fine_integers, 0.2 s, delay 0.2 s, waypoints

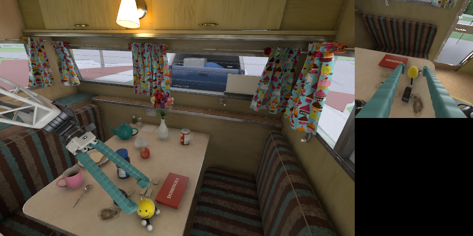R 385 -107 108, 17 -70 -69, -97 -24 0, 91. Camera 35 -445 639, 82 41 -41, 46 -89 2
38486,-10676,10778,19791,-15491,8384,9135

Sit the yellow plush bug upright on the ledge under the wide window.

38868,-12558,7295,20002,-15433,8324,5135
